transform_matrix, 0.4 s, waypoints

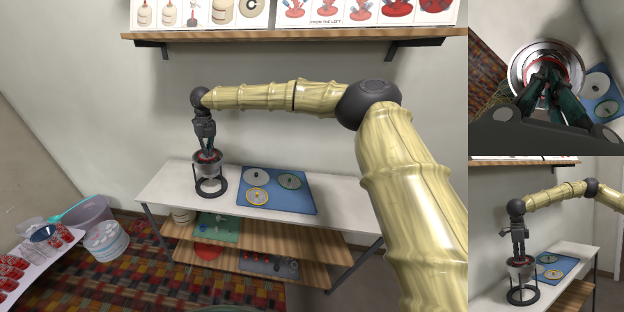R 699 247 216, 0 1 -100, 60 -80 -1, 7. Camera 137 16 597, 81 16 -56, 19 -98 0
matrix: 0.799 0.601 -0.001 0.699 0.601 -0.799 0.008 0.247 0.004 -0.007 -1.000 0.216; gripper: 0.007

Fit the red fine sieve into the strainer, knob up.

matrix: 0.800 0.600 -0.003 0.698 0.600 -0.800 0.008 0.243 0.002 -0.008 -1.000 0.167; gripper: 0.000
